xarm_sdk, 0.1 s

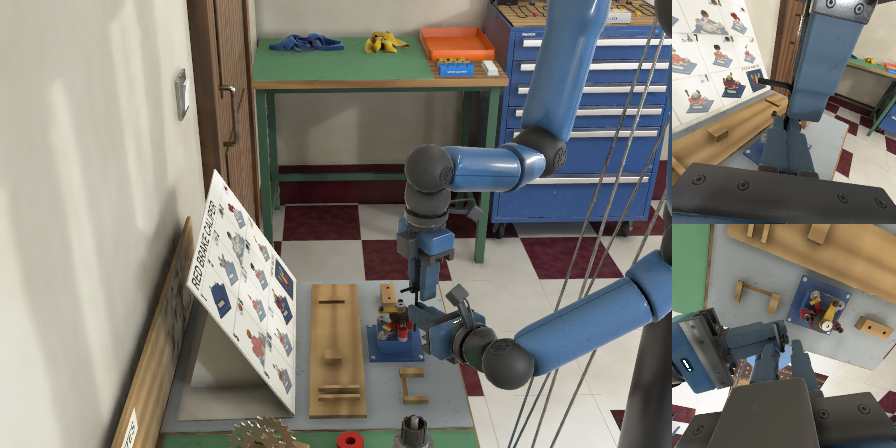R 380 50 163, 0 0 -100, 49 -87 0, 20. L 387 62 121, 48 -86 -17, -87 -49 0, 5. Base. Camera 556 1164 881, -2 -88 -47, -100 3 -1
right.set_servo_cartesian([380.0, 50.1, 163.1, 179.9, 0.1, 29.3])
right.set_gripper_position(179)
left.set_servo_cartesian([387.2, 61.7, 121.3, 179.8, -80.2, -60.5])
left.set_gripper_position(41)
base.move(0.0, 0.0, 0.0)

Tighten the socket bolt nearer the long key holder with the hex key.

right.set_servo_cartesian([388.6, 54.3, 163.9, 179.9, 0.0, 29.3])
left.set_servo_cartesian([386.7, 61.5, 121.5, 180.0, -80.3, -60.8])
left.set_gripper_position(0)
base.move(0.0, 0.1, 0.0)
